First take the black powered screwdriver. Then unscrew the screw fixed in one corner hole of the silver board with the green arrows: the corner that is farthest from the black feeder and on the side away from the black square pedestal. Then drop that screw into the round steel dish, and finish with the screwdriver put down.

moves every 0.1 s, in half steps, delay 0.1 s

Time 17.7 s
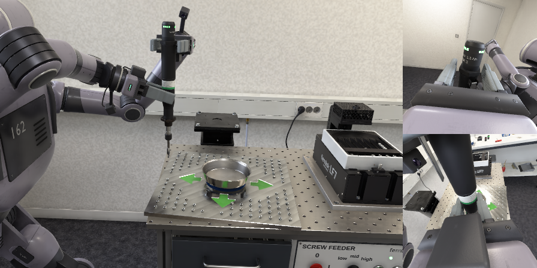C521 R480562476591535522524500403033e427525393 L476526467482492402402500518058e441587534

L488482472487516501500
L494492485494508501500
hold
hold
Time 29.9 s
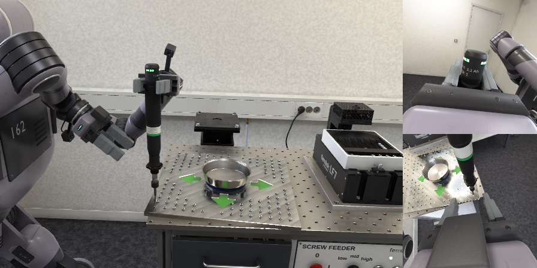C521 R453591450577562489486500401060e429526393 L469545433485484403401500516040e438605518

hold
L500498500
hold
L502498499
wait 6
L499494498
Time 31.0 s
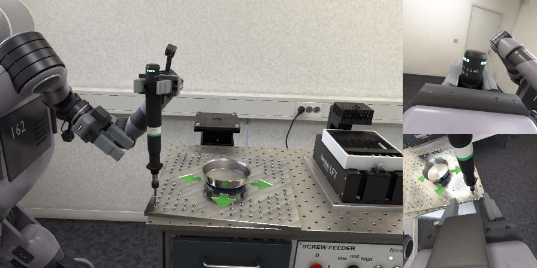C521 R453591450577562489486500401060e429526393 L469545433485483403401499516040e438605518

hold
hold
hold
L497496502
hold
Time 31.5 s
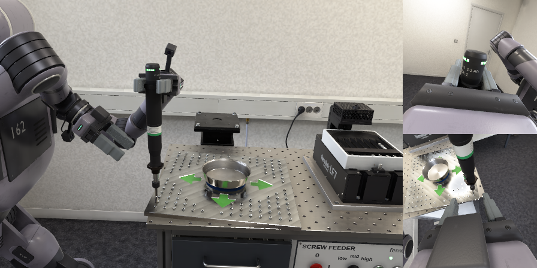C521 R453591450577562489486500401060e429526393 L469544433484483403401500516040e438605518

L498496504
hold
L498500501
hold
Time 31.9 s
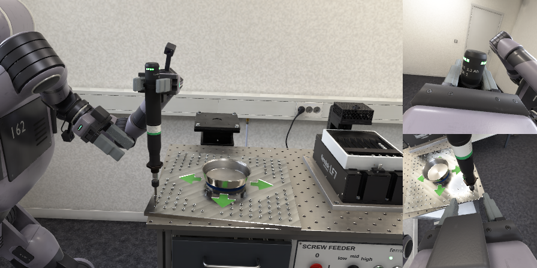C521 R453591450577562489486500401060e429526393 L469544434484483403401500516040e438605518

hold
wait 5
L499500498
hold
L498502501
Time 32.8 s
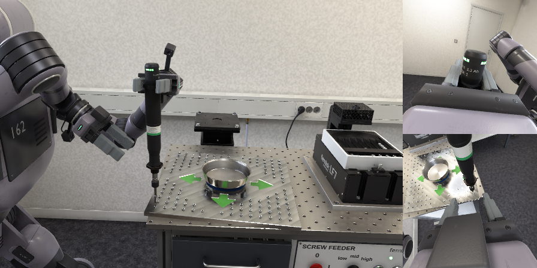C521 R453591450577562489486500401060e429526393 L469544433484483403401500516040e438605518

L498500501
L500502500
hold
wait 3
L500504500
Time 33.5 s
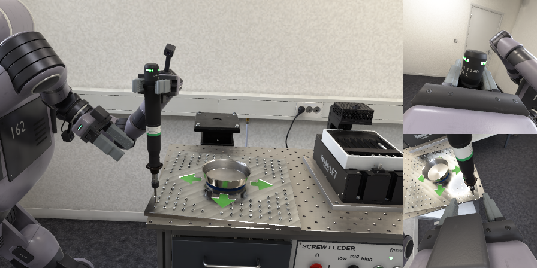C521 R453591450577562489486500401060e429526393 L469545433484483403401501516040e438606518

L502506499
hold
hold
hold
L501504502
L501502502
L501500502
L500498500
hold
hold
L500500500
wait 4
L498498501
hold
hold
L500498500
hold
hold
L500494500
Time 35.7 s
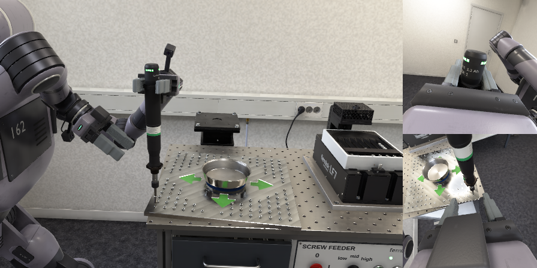C521 R453591450577562489486500401060e429526393 L469545434484483403401500516040e438606518

L500492500
L498492501
L498494501
hold
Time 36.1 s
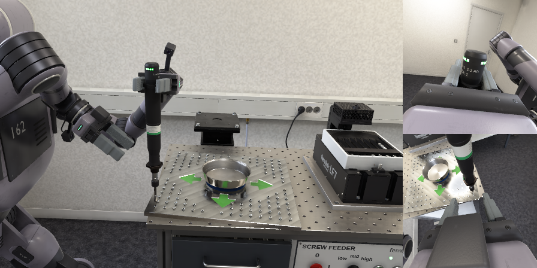C521 R453591450577562489486500401060e429526393 L469544434484483403401500516040e438605518

L499500498
L499502498
L499504498
hold
hold
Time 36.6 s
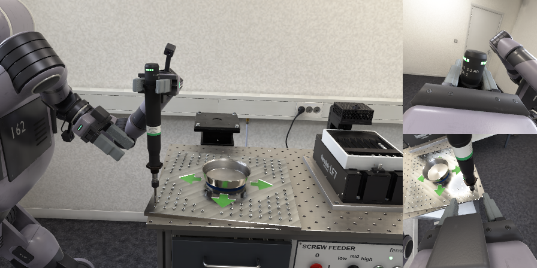C521 R453591450577562489486500401060e429526393 L469545433484483403401500516040e438606518

L498498501
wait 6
L499496498
hold
hold
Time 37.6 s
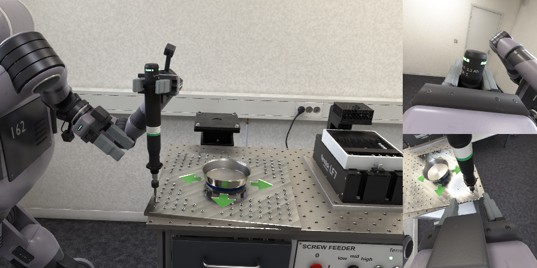C521 R453591450577562489486500401060e429526393 L469545433484483403401500516040e438606518

hold
L498498501
L498500501
hold
L500500500
L500502500
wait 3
L499504498
L502506499
hold
hold
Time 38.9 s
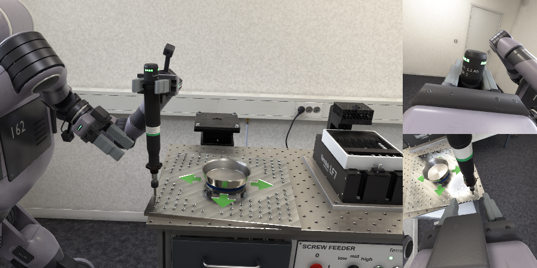C521 R453591450577562489486500401060e429526393 L469545434484483403401500516040e438606519

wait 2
L502506496
hold
L502504496
L503504498
hold
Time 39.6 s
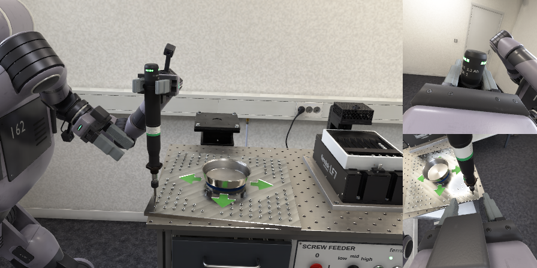C521 R453591450577562489486500401060e429526393 L469545433484484403401500516040e438605518

hold
L502504496
hold
hold
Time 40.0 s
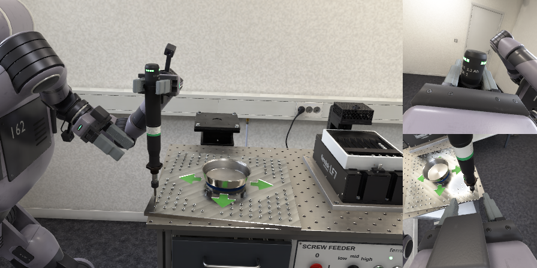C521 R453591450577562489486500401060e429526393 L469545433484484402401500516040e438605518

hold
L502502499
L503502498
hold
L503502498
L503502498
